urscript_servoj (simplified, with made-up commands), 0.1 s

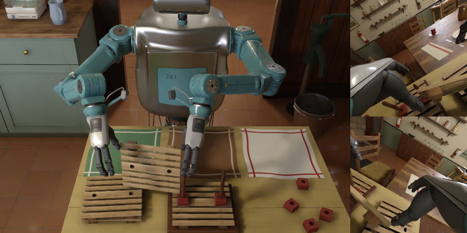R joints 82 34 -42 87 54 -88 43, 649 -210 1023, 1 24 -97, 100 -6 -1, 90, tips 20 -4 125, 22 101 126, 4 101 125. L joints 103 13 -75 74 59 -78 68, 651 2 1025, 1 -24 -97, -100 -5 0, 89, tips 13 4 125, 21 -99 126, 4 -100 125. Torso joints 228. Base. Camera 1398 -28 1779, -78 0 -62, 0 100 0
right: servoj([1.4382, 0.5976, -0.7333, 1.5163, 0.9368, -1.5403, 0.7484])
right: rq_move(17)
right: set_thumb([0.020, -0.004, 0.125])
right: set_index([0.022, 0.101, 0.126])
right: set_middle([0.004, 0.101, 0.125])
left: servoj([1.7912, 0.2219, -1.3056, 1.2991, 1.0295, -1.3583, 1.1923])
left: rq_move(20)
left: set_thumb([0.013, 0.004, 0.125])
left: set_index([0.021, -0.099, 0.126])
left: set_middle([0.004, -0.100, 0.125])
set_torso([0.228])
set_base([0.000, 0.000, 0.0000])

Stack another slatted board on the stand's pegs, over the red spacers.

right: servoj([1.4499, 0.5582, -0.7492, 1.5113, 0.9126, -1.5491, 0.7819])
right: rq_move(15)
right: set_thumb([0.021, -0.005, 0.125])
right: set_index([0.022, 0.100, 0.126])
right: set_middle([0.004, 0.102, 0.125])
left: servoj([1.7837, 0.2705, -1.2921, 1.3265, 1.0388, -1.3597, 1.1673])
left: rq_move(3)
left: set_thumb([0.015, 0.009, 0.124])
left: set_index([0.021, -0.101, 0.125])
left: set_middle([0.004, -0.101, 0.125])
set_base([0.000, 0.000, 0.0002])
